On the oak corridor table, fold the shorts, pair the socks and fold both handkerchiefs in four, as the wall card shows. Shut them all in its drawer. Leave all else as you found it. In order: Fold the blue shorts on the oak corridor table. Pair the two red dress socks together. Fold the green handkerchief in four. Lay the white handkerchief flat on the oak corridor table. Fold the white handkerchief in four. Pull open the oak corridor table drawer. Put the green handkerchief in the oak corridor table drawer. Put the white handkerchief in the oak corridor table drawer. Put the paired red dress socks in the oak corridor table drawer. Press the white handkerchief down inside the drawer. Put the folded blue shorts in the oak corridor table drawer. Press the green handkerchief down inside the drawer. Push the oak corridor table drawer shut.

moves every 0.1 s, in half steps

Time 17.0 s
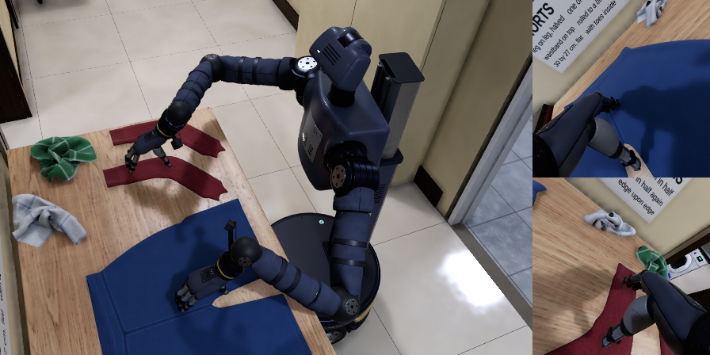C548 R429801527500600500402500478096t515488623i521606624m504606625r487607622l472604602e472765611 L479805419500600500597500522096t515512623i521394624m504394625r487393622l472396602e569800412

hold
E499490
E496466
E492433
E488401
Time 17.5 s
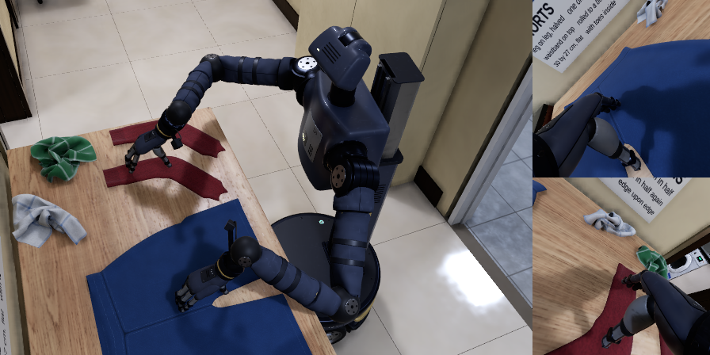C548 R429801527500600500402500478096t515488623i521606624m504606625r487607622l472604602e472765611 L479805419500600500597500522096t515512623i521394624m504394625r487393622l472396602e569800412

E485381
E485378
E486393
E490424
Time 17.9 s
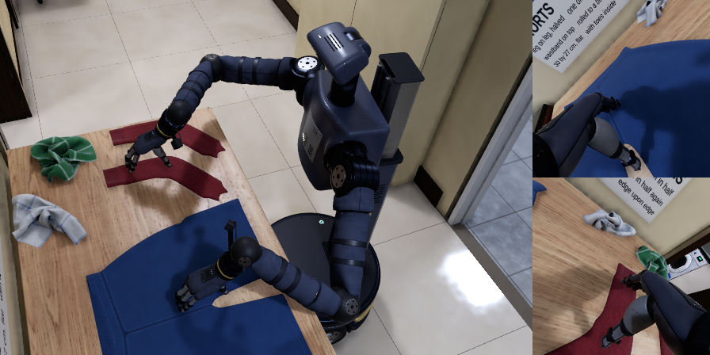C548 R429801527500600500402500478096t515488623i521606624m504606625r487607622l472604602e472765611 L479805419500600500597500522096t515512623i521394624m504394625r487393622l472396602e569800412

hold
hold
hold
hold
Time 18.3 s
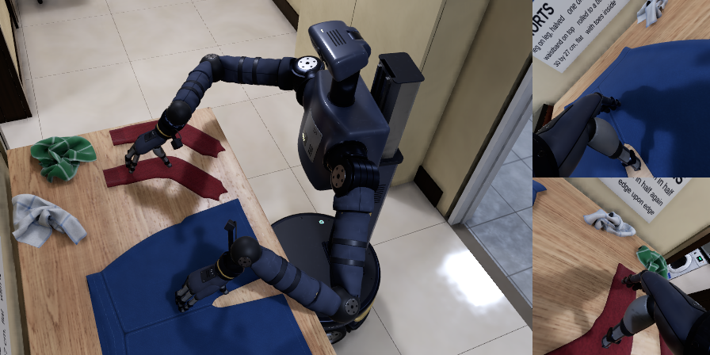C548 R429801527500600500402500478096t515488623i521606624m504606625r487607622l472604602e472765611 L479805419500600500597500522096t515512623i521394624m504394625r487393622l472396602e569800412

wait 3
E508502
E530507
E562515
E596523
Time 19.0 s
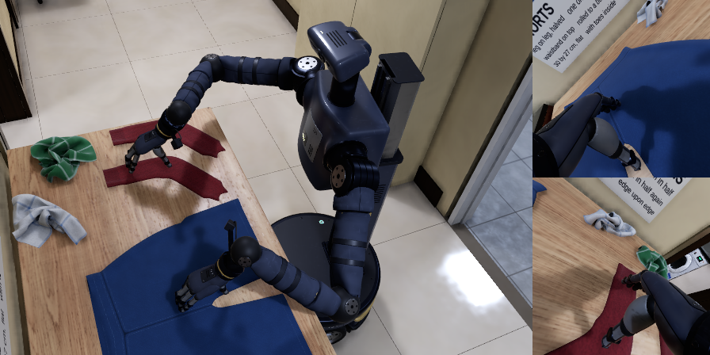C548 R429801527500600500402500478096t515488623i521606624m504606625r487607622l472604602e472765611 L479805419500600500597500522096t515512623i521394624m504394625r487393622l472396602e569800412

E622529
E636532
E635532
E619528
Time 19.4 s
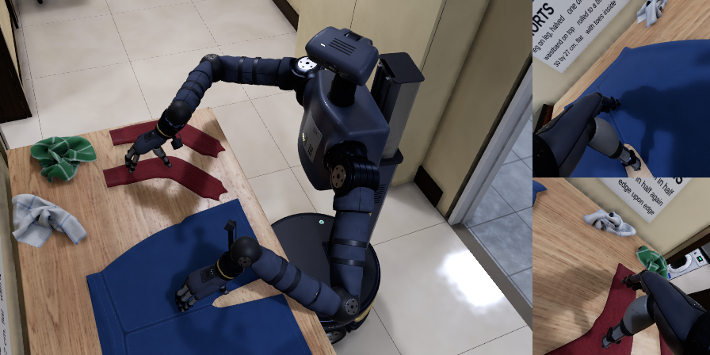C548 R429801527500600500402500478096t515488623i521606624m504606625r487607622l472604602e472765611 L479805419500600500597500522096t515512623i521394624m504394625r487393622l472396602e569800412

E590521
E554513
hold
hold
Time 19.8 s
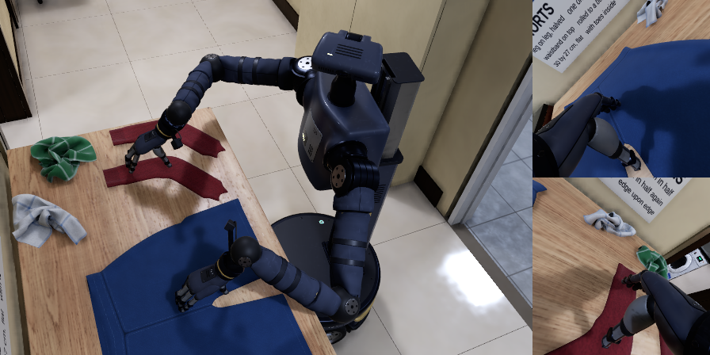C548 R429801527500600500402500478096t515488623i521606624m504606625r487607622l472604602e472765611 L479805419500600500597500522096t515512623i521394624m504394625r487393622l472396602e569800412

hold
hold
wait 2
R500498500 L500498500
R500488500e500488500 L500488500e500488500
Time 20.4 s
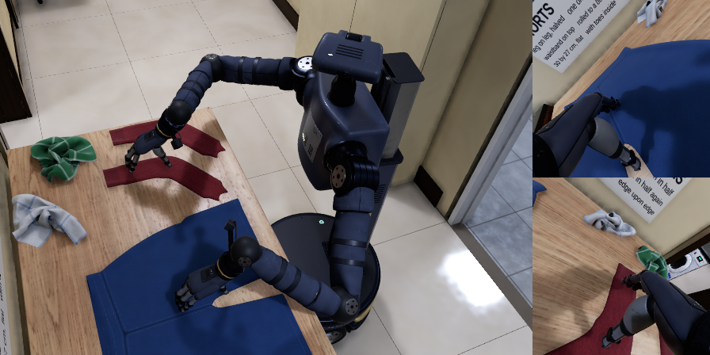C548 R429801527500600500402500478096t515488623i521606624m504606625r487607622l472604602e472765611 L479805419500600500597500522096t515512623i521394624m504394625r487393622l472396602e569800412

R500472500e500472500 L500472500e500472500
R500456500e500458500 L500456500e500458500
R502450501e500454500 L502450501e498454499
R500448500e500454500 L501450502e498454499
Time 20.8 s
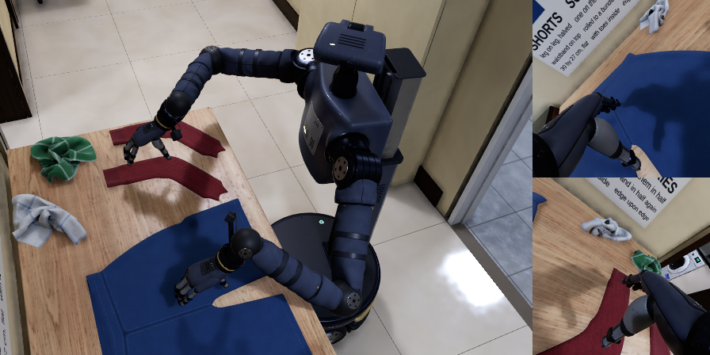C548 R429791527500600500402500478096t515488623i521606624m504606625r487607622l472604602e472757611 L479795419500600500597500522096t515512623i521394624m504394625r487393622l472396602e568792412

R500456500e500456500 L500456500e500456500
R500470500e500462500 L500470500e505462503
L500488500
L500498500
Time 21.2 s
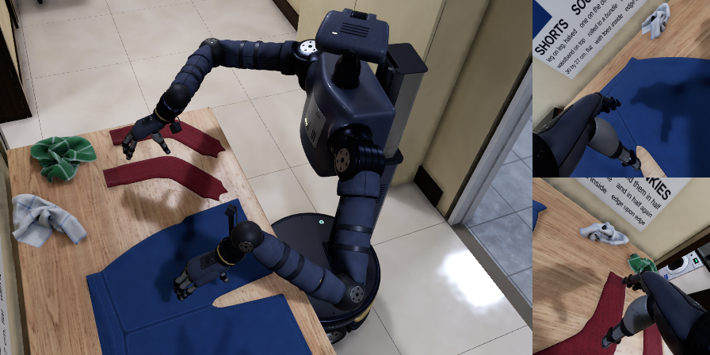C548 R429786527500600500402500478096t515488623i521606624m504606625r487607622l472604602e472750611 L479790419500600500597500522096t515512623i521394624m504394625r487393622l472396602e569785413

hold
hold
hold
B500500501
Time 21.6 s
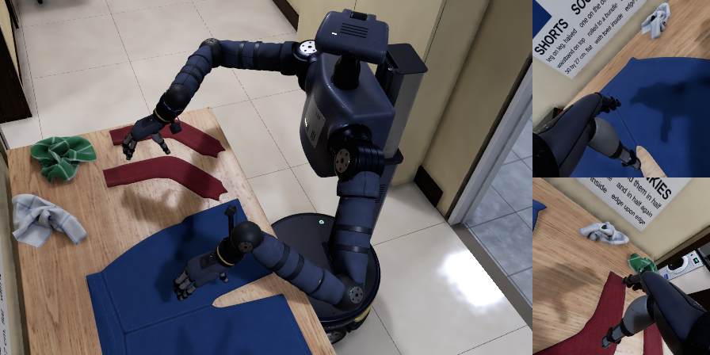C548 R429786527500600500402500478096t515488623i521606624m504606625r487607622l472604602e472750611 L479790419500600500597500522096t515512623i521394624m504394625r487393622l472396602e569785412

R500498500 B500500506
B500500515
B500500526
R501500498 B500500536
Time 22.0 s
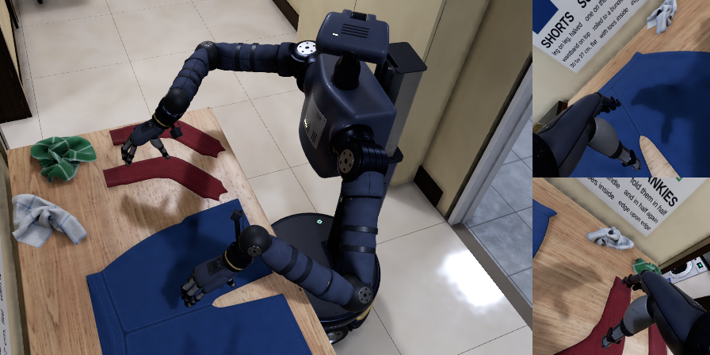C548 R429786519500600500404500473096t515488623i521606624m504606625r487607622l472604602e470750607 L485790414500600500596500528096t515512623i521394624m504394625r487393622l472396602e574785412

L503500497 B500500546
R502500498 B500500554
B500500561
R502498498 B500500568
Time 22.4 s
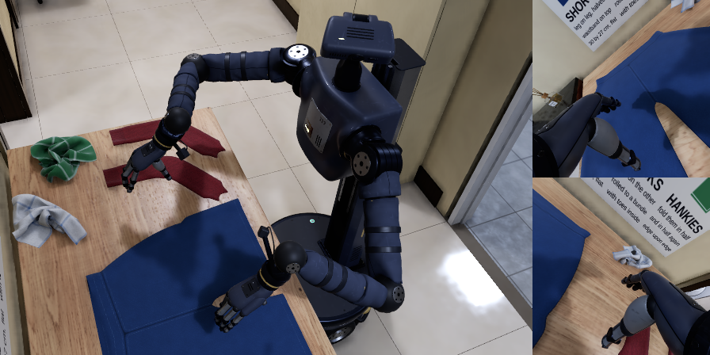C548 R435786494500600500410500457096t515488623i521606624m504606625r487607622l472604602e460750588 L508790399500600500590500543096t515512623i521394624m504394625r487393622l472396602e594785412

L502500500 B500500573
B500500577
B500500580
B500500582
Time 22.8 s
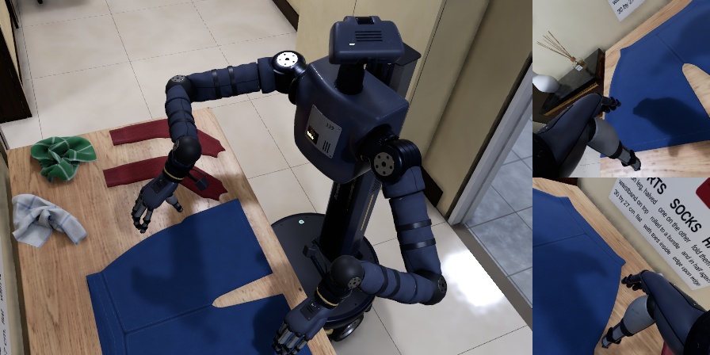C548 R449786462500600500422500438096t515488623i521606624m504606625r487607622l472604602e452750560 L542790386500600500578500563096t515512623i521394624m504394625r487393622l472396602e622785419

L502498500 B500500582
B500500580
R500500500 B500500578
B500500574
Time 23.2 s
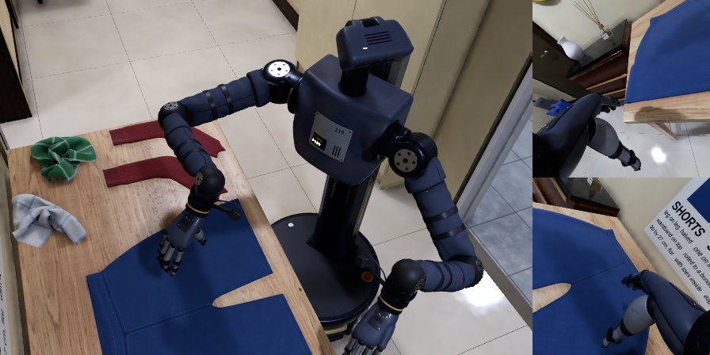C548 R471786433500600500439500421096t515488623i521606624m504606625r487607622l472604602e451750529 L579790381500600500561500579096t515512623i521394624m504394625r487393622l472396602e650785432

B500500568
L497500501 B500500562
B500500555
R499500502 B500500546
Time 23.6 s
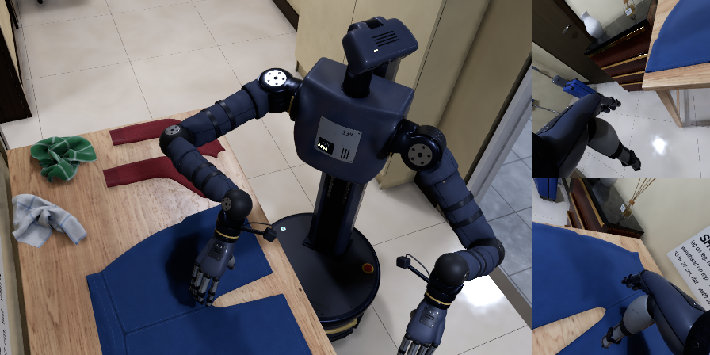C548 R492786415500600500454500411096t515488623i521606624m504606625r487607622l472604602e455750504 L607790384500600500546500589096t515512623i521394624m504394625r487393622l472396602e668785447

B500500537
B500500527
R496500502 L497498500 B500500517
L496498499 B501500507
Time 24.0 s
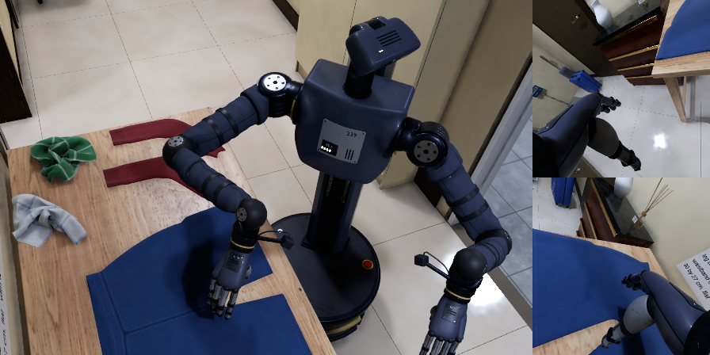C548 R500786409500600500460500408096t515488623i521606624m504606625r487607622l472604602e459750494 L618790386500600500539500592096t515512623i521394624m504394625r487393622l472396602e676785455

B510500501
B524500499
B539500500
R496506492 B547500500
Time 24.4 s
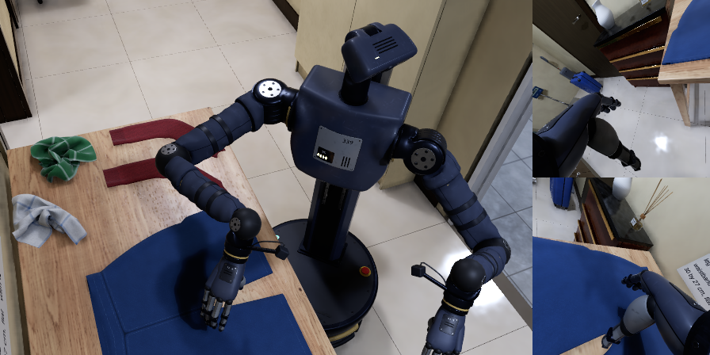C548 R496786398500600500460500408096t515488623i521606624m504606625r487607622l472604602e455750485 L613790375500600500539500592096t515512623i521394624m504394625r487393622l472396602e672785446

B548500500
B539500500
B524500500
L502496507
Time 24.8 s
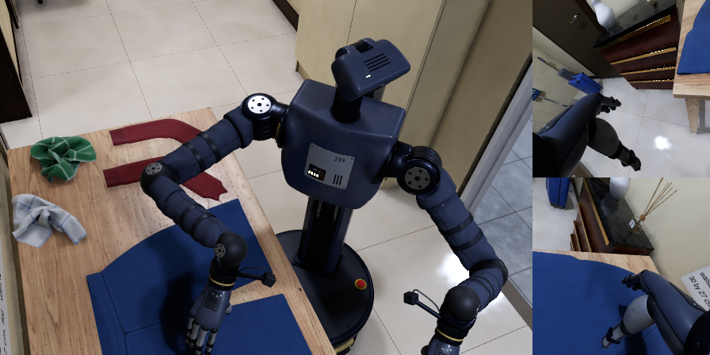C548 R490787385500600501460501408096t515488623i521606624m504606625r487607622l472604602e448750470 L607791361500600501539499592096t515512623i521394624m504394625r487393622l472396602e666785431

hold
hold
hold
hold
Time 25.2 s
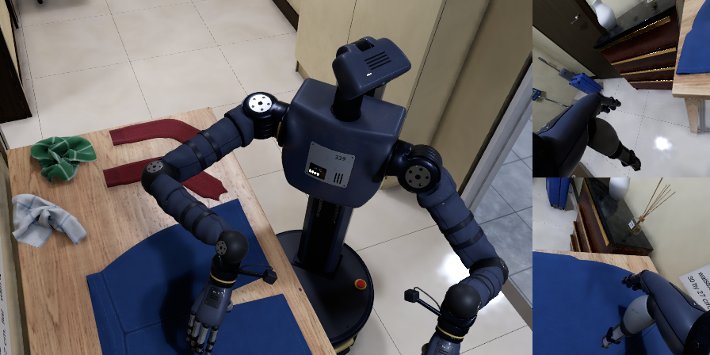C548 R490786385500600500460500408096t515488623i521606624m504606625r487607622l472604602e448750470 L607790362500600500539500592096t515512623i521394624m504394625r487393622l472396602e666785431

E494501
E475505
E446511
E413518
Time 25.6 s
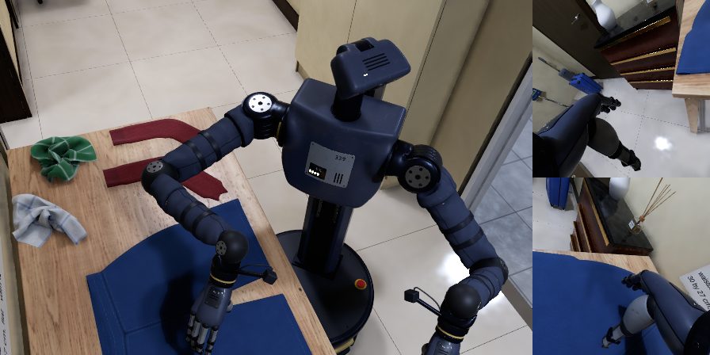C548 R490786386500600500460500408096t515488623i521606624m504606625r487607622l472604602e448750470 L607790362500600500539500592096t515512623i521394624m504394625r487393622l472396602e666785431

E384524
E362528
E350531
E349531
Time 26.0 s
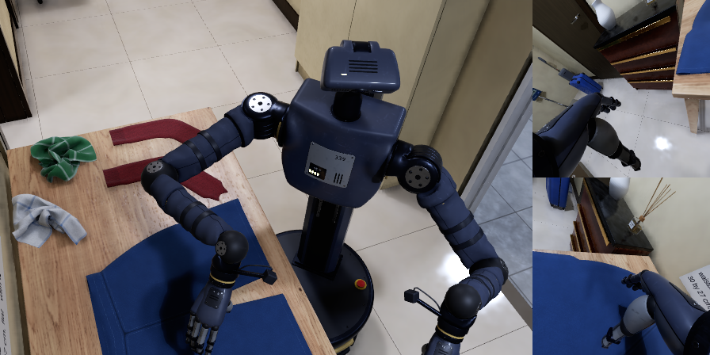C548 R490786386500600500460500408096t515488623i521606624m504606625r487607622l472604602e448750470 L607790362500600500539500592096t515512623i521394624m504394625r487393622l472396602e666785431

E360529
E382525
E412519
E447511
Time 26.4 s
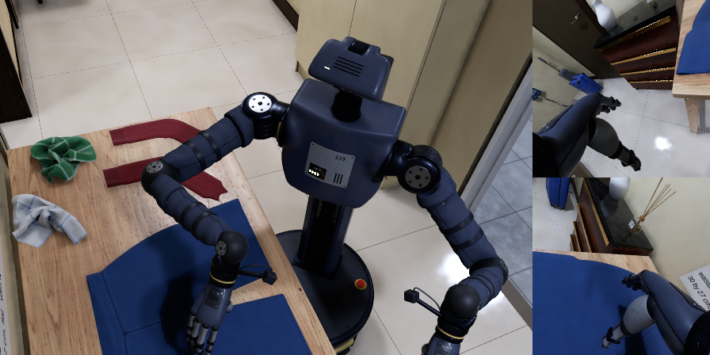C548 R490786386500600500460500408096t515488623i521606624m504606625r487607622l472604602e448750470 L607790362500600500539500592096t515512623i521394624m504394625r487393622l472396602e666785431

hold
hold
hold
hold
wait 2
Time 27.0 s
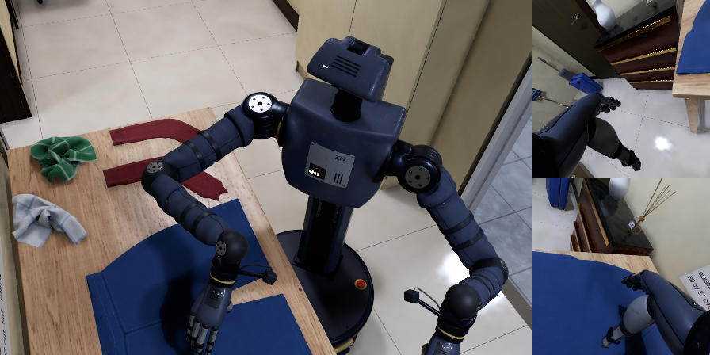C548 R490786386500600500460500408096t515488623i521606624m504606625r487607622l472604602e448750470 L607790362500600500539500592096t515512623i521394624m504394625r487393622l472396602e666785431

R494500495500498500500t500504501i500496501m500496500r500496500l500497502 L489500498500508500500t500496501i500504501m500504500r500504500l500503502
R486500490501496502500t500512501i500488501m500488500r500488500l500491505 L476500497500518500500t500489501i500512501m500512500r500512500l500509505
R478500486500494503500t500510501i500487501m500488500r500488500 L465500495500526500500i500513501m500512500r500512500
R476500483501492504500t500513500i500489500m500488500r500488500l501491504 L459498494500530500500t500487500i500511500m500512500r500512500l501509504
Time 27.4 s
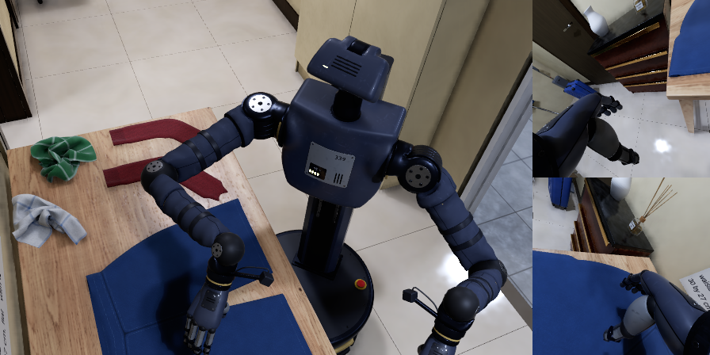C548 R488786384499600500463500407082t515498624i521594626m504596625r488596622l472597606e448750470 L603790362500600500550500587083t515503624i521406626m504404625r487404622l472403606e664785429

R476500483501492504500t500512500i500489500m500488500r500488500l501490503 L458498493500534500500t500488500i500511500m500512500r500512500l501510503
R476500483500492503500t500508500i500496500m500493500r500494500 L458500493500534500500t500498500i500500499m500501500r500506500l501506502
R475500481500492503500t500509500i500495500r500494500l500494501 L458502495498534501500t500490500i500505500m500503500r500507500l500506501
R473502482501492504500t500502500m500497500l500497500 L459500497498534501500t500496500m500504500r500503500l500504500
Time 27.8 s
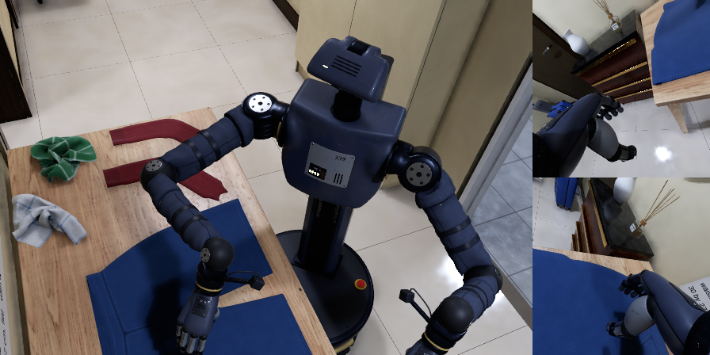C548 R482786380496600501469500405062t515509624i521586626m504586625r488586622l473587609e448750471 L594790360500600500570500572067t515494624i521412625m504411625r488414622l473412609e659784424

R476502483501492504500t500507500i500496500r500497500 L461500496500534500500i500506500m500505500r500503500
R476502483501492502500t501518498i500490499m500493499 L461500496500532500500i500501500m500501500
R476502483501492502500t500503500i500498500m500499500 L461500496501532502500t500488499i500506500m500502500
R476502483501492504500t500494500i500502500m500499500 L462500498501534502500t500499500i500501500
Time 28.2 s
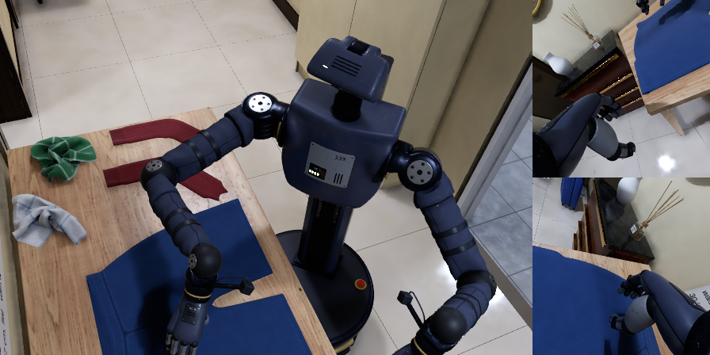C548 R477787376494600502474500403042t516522624i521578625m504581625r488583622l473585609e448749470 L585790359500600500585500553056t515487624i521418625m504415625r488417622l473416609e653783419

R477502484501492504500m500501500 L463500499498534501500t500494500i500504500m500504500
R477502484500492503500i500502500 L464500498498532501500t500506500i500498500m500501500
R476502483500492503500 L464500498500532500500t500504500
R476502483501492504500 L466500500500534500500
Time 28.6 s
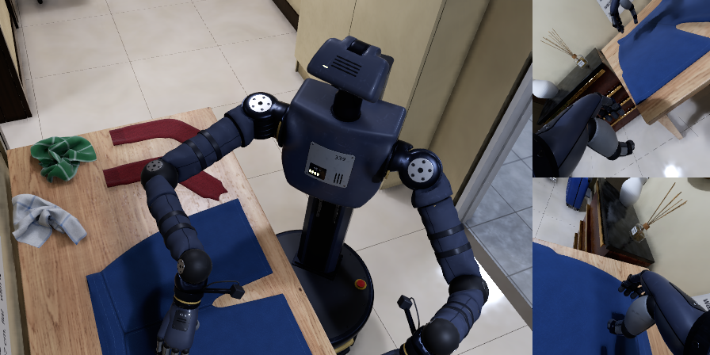C548 R471787373491600502480500402056t515511624i521582625m504582625r488583622l473585609e449749470 L578790359500600500595500530054t515487624i521419625m504418625r488417622l473416609e646782414

R479502483501492504500 L466502500500534500500
R479502483500492503500 L468502500500534500500
R477504484500492503500 L470500502500534500500
R475504486501492504500 L470500502500532500500
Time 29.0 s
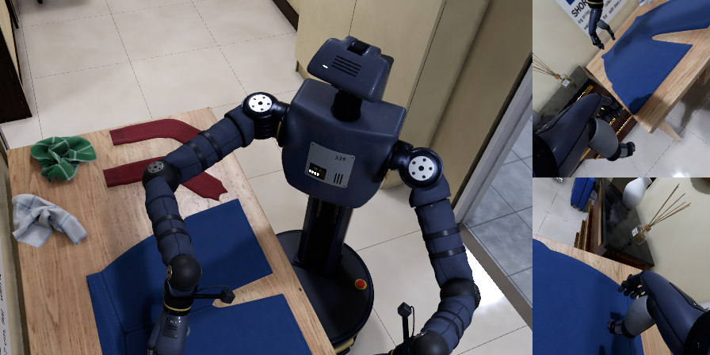C548 R466788369489599502486500401056t515511624i521582625m504582625r488583622l473585609e450749468 L571791359500600500600500504055t515488624i521418625m504418625r488417622l473416609e639780410

R478504486501492504500 L470500502500532500500
R480504485501492504500e504492495 L471502503500534500500
R480504485498492504500 L472502502500534500500
R477504484498490504500 L472504502500532500500
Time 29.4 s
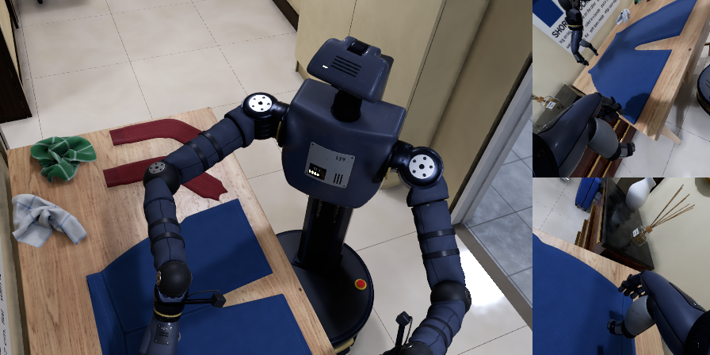C548 R462789366485599501493500400056t515511624i521582625m504582625r488583622l473585609e451748467 L564791360500600500598500480055t515488624i521418625m504418625r488417622l473416609e631777406

R478508486501490504500 L473504504500532500500
R478510486501490504500 L473506504500534500500
R478510486500490503500 L473508504500534500500
R480510485498490504500 L473510507500534500500
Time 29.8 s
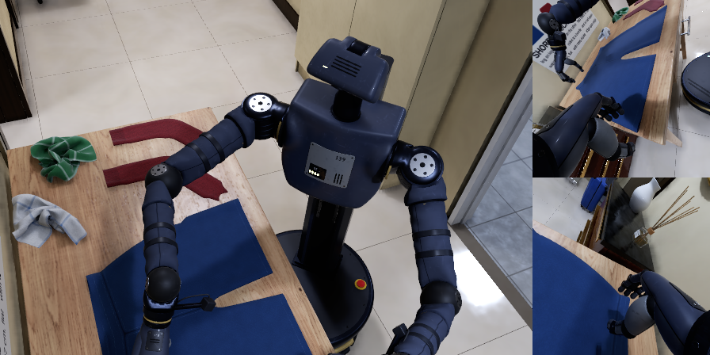C548 R457791363483599500500500400056t515511624i521582625m504582625r488583622l473585609e452748466 L558793360500600500590500456055t515488624i521418625m504418625r488417622l473416609e623774403

R481512487498490504500 L475512506500532500500e470480489
R481512487498490504500 L476512507500532500500e475474488
R479512488501490504500 L477512506498534501500e470476489
R478512486501490504500 L476514507500534500500e469476490
